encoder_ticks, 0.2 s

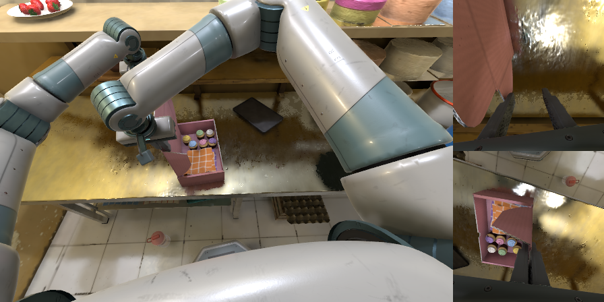R joints 104 -3 -103 112 81 -82 116, 490 117 218, 34 -4 -94, 2 100 -4, 3. L joints 79 26 -69 81 -115 91 -131, 775 153 221, 29 -4 -96, 1 100 -3, 57. Torso joints 766. Base. Head -12 54. Camera 128 -13 661, 57 -12 -81, -20 -98 0
3237,2014,876,3318,2968,1111,3370,3,2947,2341,1263,2966,741,3088,561,57,766,0,0,2048,1917,2666

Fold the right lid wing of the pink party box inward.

3237,2015,878,3328,2965,1112,3375,0,2944,2355,1262,2975,726,3069,557,57,766,0,0,2048,1917,2666
